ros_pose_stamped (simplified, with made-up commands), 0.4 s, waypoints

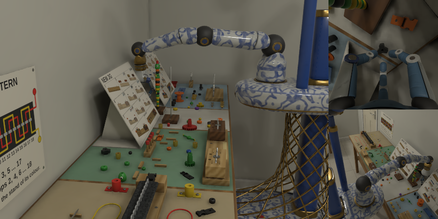R 697 47 61, -4 -12 -99, 99 9 -5, 30, tips 0 -23 146, 20 12 146, -20 11 147. Base. Camera 288 1793 503, 16 -95 -27, -99 -17 -1
pose: {position: {x: 0.6969, y: 0.0471, z: 0.0613}, orientation: {x: 0.672, y: 0.738, z: -0.056, w: 0.025}}
gripper: {position: 0.0298}
thumb: {thumb_x: 0.0000, thumb_y: -0.0231, thumb_z: 0.1464}
index: {index_x: 0.0196, index_y: 0.0116, index_z: 0.1465}
middle: {middle_x: -0.0198, middle_y: 0.0114, middle_z: 0.1466}
base: {forward: 0.0000, left: 0.0000, turn_left: 0.000}

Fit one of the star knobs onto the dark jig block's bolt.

pose: {position: {x: 0.6916, y: 0.0416, z: 0.0181}, orientation: {x: 0.672, y: 0.740, z: -0.041, w: -0.001}}
gripper: {position: 0.0301}
thumb: {thumb_x: 0.0000, thumb_y: -0.0230, thumb_z: 0.1461}
index: {index_x: 0.0199, index_y: 0.0119, index_z: 0.1466}
middle: {middle_x: -0.0197, middle_y: 0.0119, middle_z: 0.1464}
base: {forward: 0.0000, left: -0.0002, turn_left: 0.000}
